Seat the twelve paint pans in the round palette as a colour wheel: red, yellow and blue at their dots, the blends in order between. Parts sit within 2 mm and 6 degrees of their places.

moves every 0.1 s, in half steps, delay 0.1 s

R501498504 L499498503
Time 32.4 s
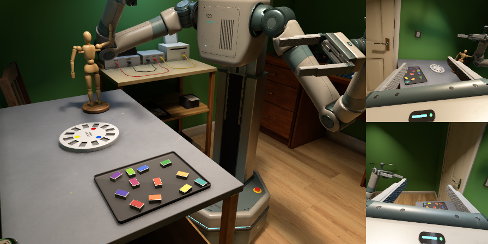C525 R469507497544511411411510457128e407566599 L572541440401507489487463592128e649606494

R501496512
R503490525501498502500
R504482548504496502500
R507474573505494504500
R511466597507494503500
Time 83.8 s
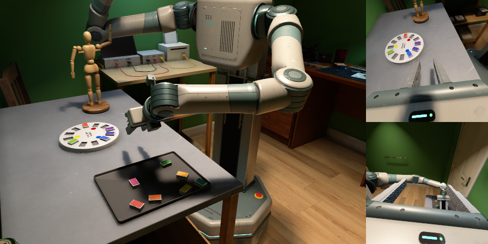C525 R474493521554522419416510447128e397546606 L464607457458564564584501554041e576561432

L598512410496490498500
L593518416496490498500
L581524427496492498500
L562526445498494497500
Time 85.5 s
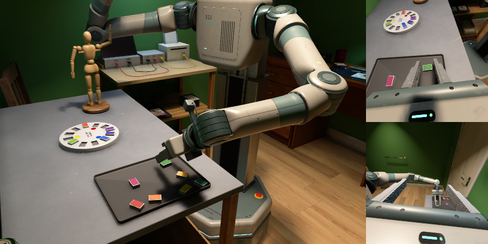C525 R474493521554522419416510447128e397546606 L488618434455567559579500561041e596562430

hold
L501504502
hold
L501500502500500500484
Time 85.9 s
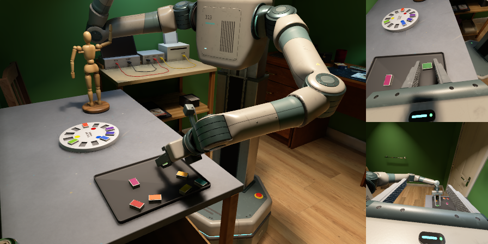C525 R474493521554522419416510447128e397546606 L488620434455567559579500561041e595564431

hold
L501498502
hold
hold
L501498502500500500493
L501498502500500500504
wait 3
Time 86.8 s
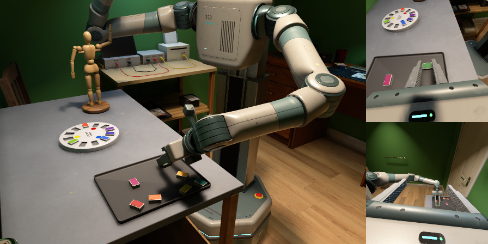C525 R474493521554522419416510447128e397546606 L488621434455567559579500561031e595564431

hold
L501480502
L498462504500498500500
L483444507498494501500
L461438515498486501500
L428444526500474500500
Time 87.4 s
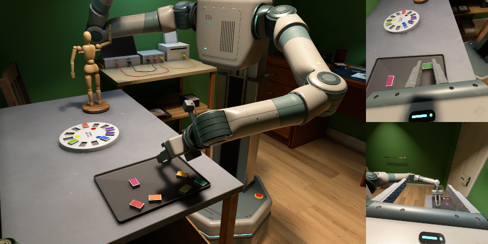C525 R474493521554522419416510447128e397546606 L487616434454567558579500562031e596562430

L399454536500464500500
L376466542500456500500
L367474546500452500500
L364480546501450502500
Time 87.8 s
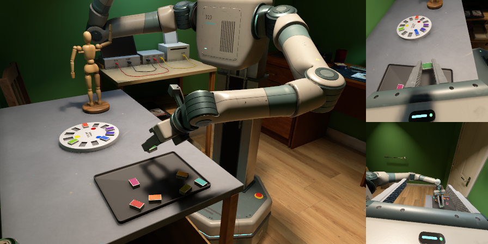C525 R474493521554522419416510447128e397546606 L474609438446568550568500574031e592559429

L362486547499448503500
L362492547499448503500
L362498547499450503500e400478511
L362502547499450503500e388480517
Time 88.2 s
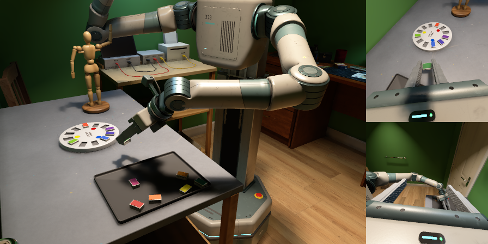C525 R474493521554522419416510447128e397546606 L452607445434568533545500589031e581558430

L365506547498450501500e378490528
L371512546498452501500
L380516542498454501500
L402524534498462501500
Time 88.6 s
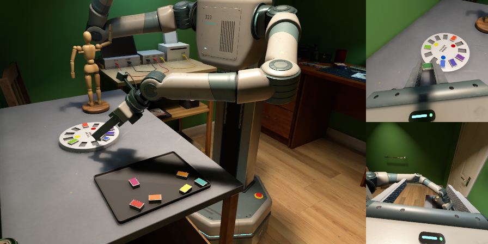C525 R474493521554522419416510447128e397546606 L430608453428568515520500598031e564555433

L427530524498470501500
L458530512
L481528504500490500500
L496516501
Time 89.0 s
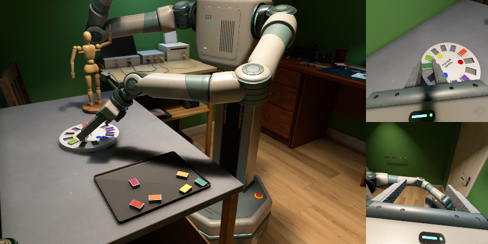C525 R474493521554522419416510447128e397546606 L416613457426567502503500600031e550561440

hold
hold
hold
hold
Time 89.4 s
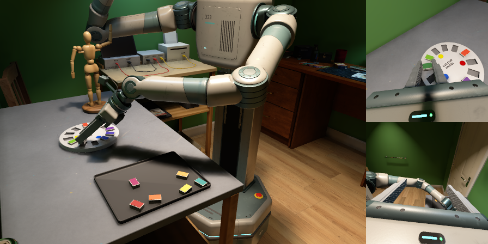C525 R474493521554522419416510447128e397546606 L416615457426567501501500600031e549562441

L503500501
L501504502
L502508503
L502512503
L503512501
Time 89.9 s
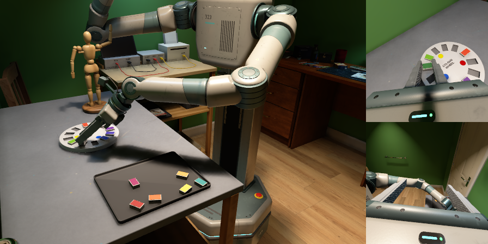C525 R474493521554522419416510447128e397546606 L415616458426567501501500600031e549563442

L503512501
L503510501
hold
hold
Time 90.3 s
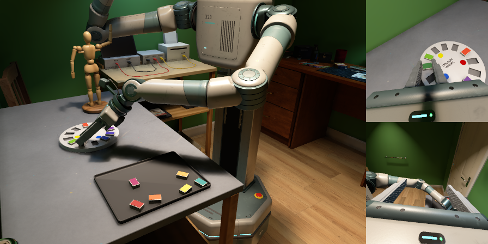C525 R474493522554522419416510447128e397546606 L415617458425567501501500600031e549564442

L503498501500500500500
hold
hold
hold
hold
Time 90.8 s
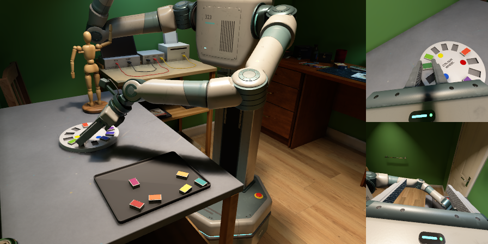C525 R474493521554522419416510447128e397546606 L415617458425567501501500600031e549564442

hold
L503500501499500498500
L503504501
L503508501
L504512499
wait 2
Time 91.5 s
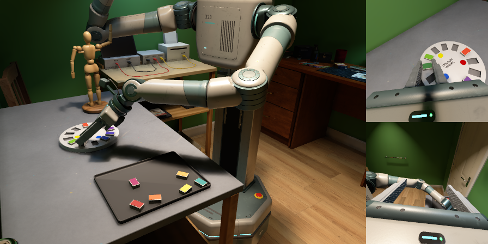C525 R474493522554522419416510447128e397546606 L415617458425567501501500600031e549564442

L503498501
hold
hold
L503498501500500500500
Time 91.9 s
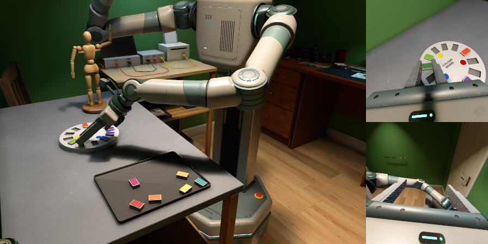C525 R474494521554522419416510447128e397546606 L415617458426567501501500600031e549564442

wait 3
L504496499
hold
L504494499
L503496501
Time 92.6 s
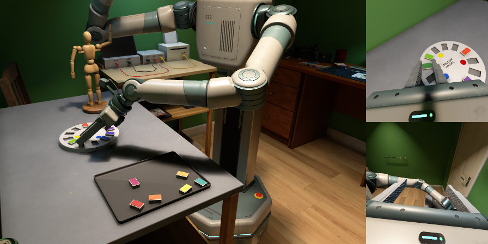C525 R474493521554522419416510447128e397546606 L415617458426567501501500600031e549564442

L503500501
L503506501
L503510501
L503510501
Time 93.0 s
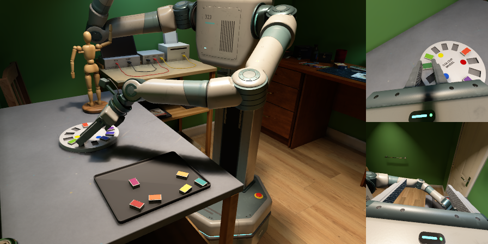C525 R474493521554522419416510447128e397546606 L416617458426567501501500600031e549564442

L503508501
hold
hold
L503500501500500500513
